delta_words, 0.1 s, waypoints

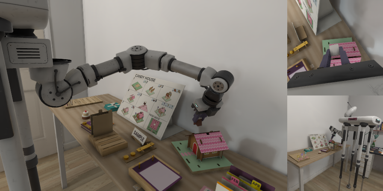R 257 309 700, -11 87 49, 94 -8 34, 27. Base. Camera 1301, 1 29 96, 100 -4 0

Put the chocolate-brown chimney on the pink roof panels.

R right 19 down 1 near 12 tipaway 4 cw 2 tipleft 3 close 26 B500500500
